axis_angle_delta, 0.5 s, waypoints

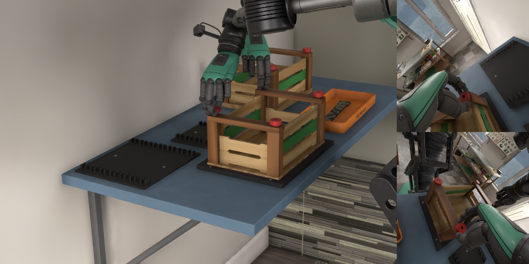R 519 -130 157, -1 -1 -100, -57 82 0, 19, tips 15 30 124, 24 65 125, 6 65 124, -10 40 64, -21 39 58. L 521 120 158, 0 -1 -100, 5 -100 1, 20, tips 15 -28 124, 24 -63 126, 6 -63 125, -10 -40 66, -21 -40 59. Base. Camera -285 1435 667, 51 -79 -35, -84 -54 -3

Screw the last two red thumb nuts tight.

right position: -0.2 0.0 0.1; rotation: -0.01 0.00 -1.00 57.3; gripper: 0.4; thumb: 0.3 2.3 -0.8; index: -0.2 -1.1 -0.3; middle: -0.1 -1.0 -0.3; ring: 0.0 0.0 -0.6; little: 0.1 0.1 -0.5
left position: 0.0 0.0 0.0; rotation: 0.01 -0.01 -1.00 57.1; gripper: 0.3; thumb: 0.2 -2.6 -0.9; index: -0.2 1.1 -0.4; middle: 0.0 1.0 -0.5; ring: 0.0 0.0 -0.6; little: 0.1 -0.1 -0.4
base: 0.0 0.0 0.0
